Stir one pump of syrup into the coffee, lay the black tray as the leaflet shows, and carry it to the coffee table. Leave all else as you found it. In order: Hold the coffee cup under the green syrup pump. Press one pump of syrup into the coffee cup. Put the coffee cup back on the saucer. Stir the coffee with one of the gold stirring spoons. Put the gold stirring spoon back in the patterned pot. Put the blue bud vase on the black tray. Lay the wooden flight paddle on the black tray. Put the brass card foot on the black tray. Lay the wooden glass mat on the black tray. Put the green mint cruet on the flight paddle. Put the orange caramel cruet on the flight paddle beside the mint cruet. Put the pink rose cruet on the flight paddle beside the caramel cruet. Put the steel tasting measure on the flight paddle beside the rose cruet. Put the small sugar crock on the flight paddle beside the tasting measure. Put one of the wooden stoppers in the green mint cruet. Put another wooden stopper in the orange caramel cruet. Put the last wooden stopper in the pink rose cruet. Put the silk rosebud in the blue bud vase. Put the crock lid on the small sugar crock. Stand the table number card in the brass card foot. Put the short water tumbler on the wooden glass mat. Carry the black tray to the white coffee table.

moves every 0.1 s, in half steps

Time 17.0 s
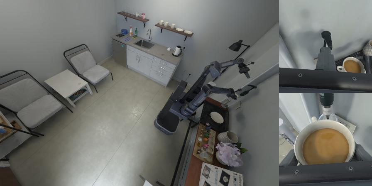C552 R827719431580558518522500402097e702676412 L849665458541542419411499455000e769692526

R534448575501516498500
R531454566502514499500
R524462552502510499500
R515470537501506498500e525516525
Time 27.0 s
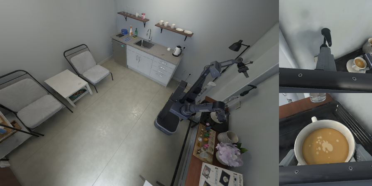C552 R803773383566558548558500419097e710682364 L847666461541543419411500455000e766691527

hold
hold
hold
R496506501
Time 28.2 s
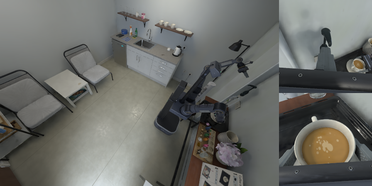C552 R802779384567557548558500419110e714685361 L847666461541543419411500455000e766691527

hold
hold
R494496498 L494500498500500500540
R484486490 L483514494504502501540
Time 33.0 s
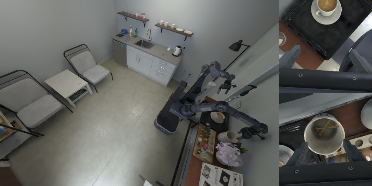C552 R783740310502600494427498432070e726687368 L795723437503591459400500494110e760691529

R503522490488534491460
R503522490488534491460
R502522492488534491464e504494526
R502524492487534493500
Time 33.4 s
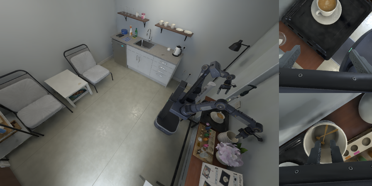C552 R784746308506599485412498453013e725685372 L795723437503591459400500494110e760691529

R502524492486534492500
R500520492488532491500
R500518492490526491500
R499510496495516497500
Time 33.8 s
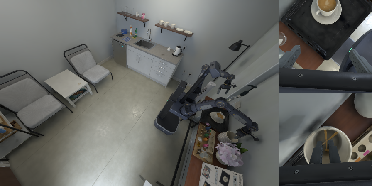C552 R784750307507597475404500473013e726685377 L795723437503591459400500494110e760691529

R498502499498506499500
hold
hold
R499514496
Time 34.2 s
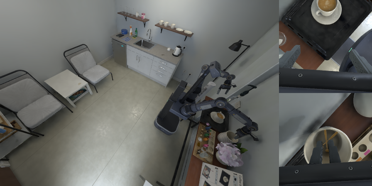C552 R784750306507597475403500474013e727685378 L795723437503591459400500494110e760691529

R500530492
R499540489
R499542489
R499540489
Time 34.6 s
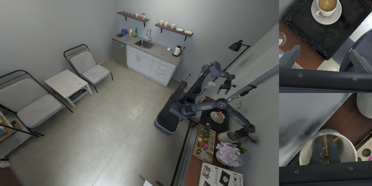C552 R785759304506597475403500474013e729687376 L796723437503591459400500494110e760691529

R500536492
R500532492
R500526492
R500522494
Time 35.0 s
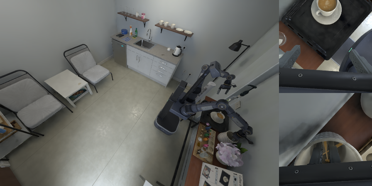C552 R785766302506597475403500474013e731689374 L796723437503591459400500494110e760691529

R499520496
R499512498
hold
hold
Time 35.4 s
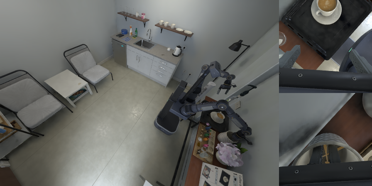C552 R785768302506597475403500474013e733690373 L796723437503591459400500494110e760691529

R498498501501500498487
hold
hold
hold
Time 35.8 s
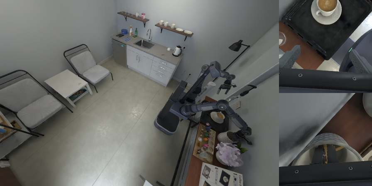C552 R785768302507597475403500474006e732689373 L796723437503591459400500494110e760691529

hold
hold
R497490503494500498500
R496476507486500496500
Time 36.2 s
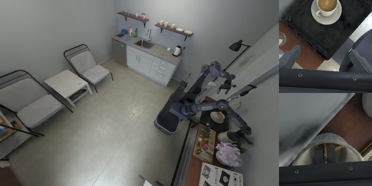C552 R786767302508596473403500474005e732689374 L796723437503591459400500494110e760691529

R495460511481500495500
R493450511479500494500
R495438505479500494500
R497424497481500495500
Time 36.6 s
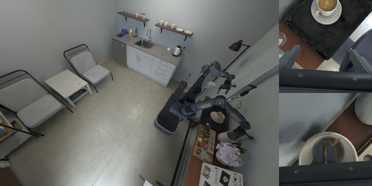C552 R785757304511591460403500474005e726684383 L795723437503591459400500494110e760691529

R497414495483500495500
R496412493485500496500e483488527
R498408493485500496500e486490521
R500410494488500497500
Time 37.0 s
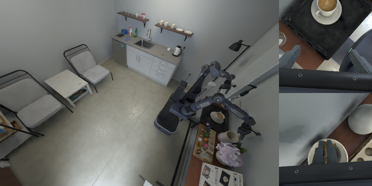C552 R785736302515584448404500474005e722681388 L796723437503591459400500494110e760691529

R499406496492500498500
R501402502496498499500
R509420527496490499500
R520448559497478497500
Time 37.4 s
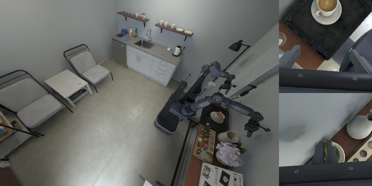C552 R787718306518582446405500468005e718679388 L796723437503591459400500494110e760691529

R526478585497472497500
R529494596497470497500
R530502599495468497500
R530506599495466497500
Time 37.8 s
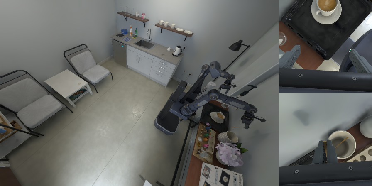C552 R793717326532580449415501448005e708675395 L796723437503591459400500494110e760691529

R528504598497466497500e461492525
R528504598497468497500e467494523
R528504600497468497500
R529504603497468497500
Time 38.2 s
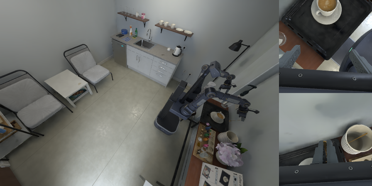C552 R800718347546577456430501429005e700674399 L796723437503591459400500494110e760691529

R526508598497470497500
R525514595497472497500
R523530588497478497500
R519550577499488498500
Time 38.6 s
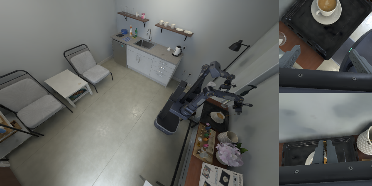C552 R806723367554575463444500417005e697674402 L796723437503591459400500494110e760691529

R515558562501494498500
R509550544
R502532525
R497514510
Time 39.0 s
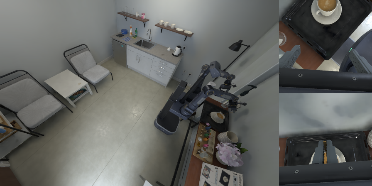C552 R808733375555575464445500416005e700675408 L796723437503591459400500494110e760691529

hold
hold
hold
hold
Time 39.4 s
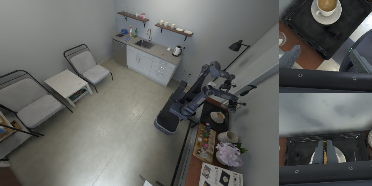C552 R808733375555575464445500416005e700675408 L796723437503591459400500494110e760691529

R498516499
R498534499
R496548499
R496550499
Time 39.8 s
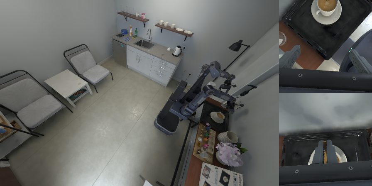C552 R808741375555575464445500416005e701675409 L796723437503591459400500494110e760691529

R496554499
R496552499
R496550499
R494540498500498500500
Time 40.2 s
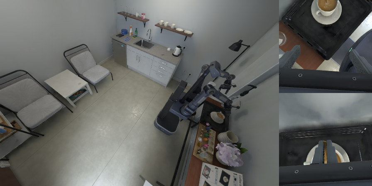C552 R809752375555575464445500416005e705676412 L796723437503591459400500494110e760691529

R489524495
R487508488
R501498480
R520498478
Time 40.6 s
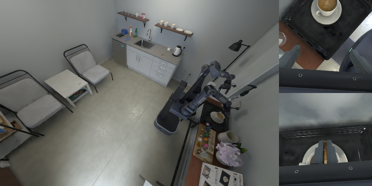C552 R808754372555575464446500416005e706676411 L795723437503591459400500494110e760691529

R537500501
R540498531
R507498553
R466498553
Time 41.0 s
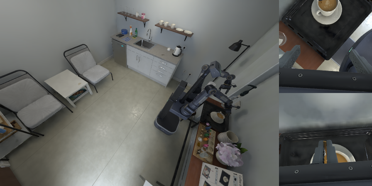C552 R813754379555575464446500416005e711678414 L796723437502591459400500494110e760691529

R436498523
R431498486e445488498
R457498450e473490478
R490500433e505492464
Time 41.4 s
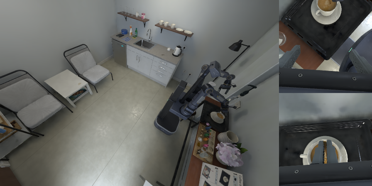C552 R802753375556575464446500416005e701676414 L795723437503591459400500494110e760691528

R531500444e540500467
R559500472e557510486
R561498514e553516512
R541498550e531516533
